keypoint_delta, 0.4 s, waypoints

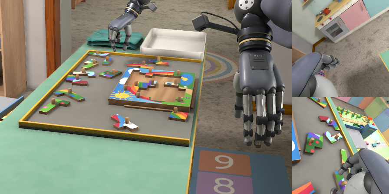R -77 516 1828, -1 100 -3, -82 -3 -58, 17, tips 15 25 125, 15 69 125, 6 44 74, -10 41 66, -21 39 59. L 200 364 807, 0 100 0, -2 0 100, 96, tips 15 12 123, 21 -106 124, 4 -106 125, -13 -107 122, -28 -104 102. Base. Camera 595, 2 37 93, 100 -5 0

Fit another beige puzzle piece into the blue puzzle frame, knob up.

R460500541511499490490500520t500500499i500500500m500500500r500500500l500500500 L500500500
